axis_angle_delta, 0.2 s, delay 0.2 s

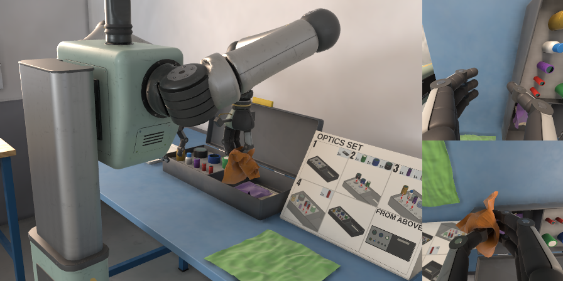R 426 -65 201, -1 0 -100, 5 100 0, 0, tips 0 -6 143, 23 6 145, 0 12 147, -23 5 145. L 388 218 136, 0 0 -100, 100 -6 0, 52, tips 0 36 145, 23 -34 147, 0 -34 147, -23 -34 147. Base. Camera -527 -917 647, 67 68 -30, 72 -69 2

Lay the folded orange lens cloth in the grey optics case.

right position: 1.6 -0.3 0.0; rotation: -0.01 0.99 0.12 0.1; gripper: 0.0; thumb: 0.0 0.7 -0.3; index: 0.0 -0.2 -0.1; middle: 0.0 -0.8 -0.3; ring: 0.0 -0.2 -0.1
left position: 0.1 0.0 0.0; gripper: 5.3; thumb: 0.0 0.0 0.0; index: 0.0 0.0 0.0; middle: 0.0 0.0 0.0; ring: 0.0 0.0 0.0
base: 0.0 0.0 0.0
